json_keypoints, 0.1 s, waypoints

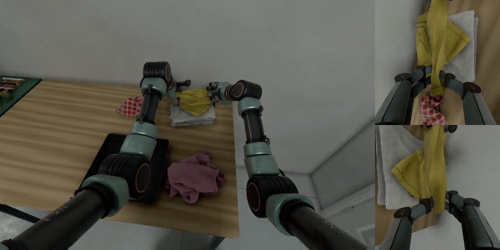R 759 -104 931, 70 39 -60, 62 10 78, 0, tips 0 -8 142, 12 10 145, -12 10 145. L 740 40 933, 51 -22 -83, -86 -7 -50, 2, tips 0 8 143, 12 -11 146, -12 -10 146. Base. Head 0 49. Camera 133 0 1442, 66 0 -75, 0 -100 0
{"right": {"points": [675.9, -150.8, 1003.8, 753.2, -105.1, 923.5, 765.8, -103.1, 939.4], "thumb": [0.0, -7.8, 142.4], "index": [11.5, 9.6, 145.3], "middle": [-11.5, 9.7, 145.1]}, "left": {"points": [678.9, 67.0, 1033.2, 730.3, 39.4, 927.7, 748.9, 40.9, 938.6], "thumb": [0.0, 8.1, 143.0], "index": [11.5, -11.2, 146.0], "middle": [-11.5, -10.1, 146.0]}, "base": [0.0, 0.0, 0.000], "head": [-0.001, 0.851]}

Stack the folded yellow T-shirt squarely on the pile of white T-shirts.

{"right": {"points": [663.8, -155.5, 991.1, 742.0, -109.2, 912.1, 754.2, -107.4, 927.8], "thumb": [0.0, 10.6, 131.6], "index": [11.5, -7.5, 136.9], "middle": [-11.5, -6.5, 137.5]}, "left": {"points": [670.2, 64.2, 1022.9, 719.6, 35.9, 916.8, 737.0, 37.1, 926.5], "thumb": [0.0, -11.2, 132.1], "index": [11.5, 8.2, 136.7], "middle": [-11.5, 8.0, 137.5]}, "base": [-0.2, 0.6, 0.000], "head": [-0.001, 0.863]}
